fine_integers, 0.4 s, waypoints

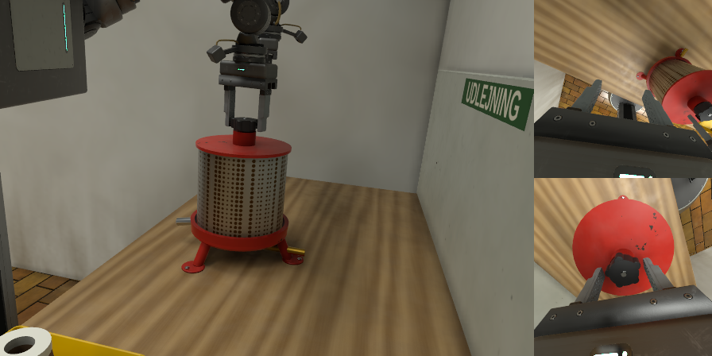R 539 -6 290, 0 0 -100, -87 49 0, 69. L 568 233 345, 0 0 -100, 4 -100 0, 72. Base. Camera 600 -858 426, -1 96 -28, 100 3 7
53916,-552,29031,15852,-27102,-23,6874,56821,23338,34519,31403,625,-1,7220,0,0,0

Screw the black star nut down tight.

53874,-510,29043,26239,-17219,-3,6874,56781,23353,34566,31401,625,7,7220,4,-1,-1
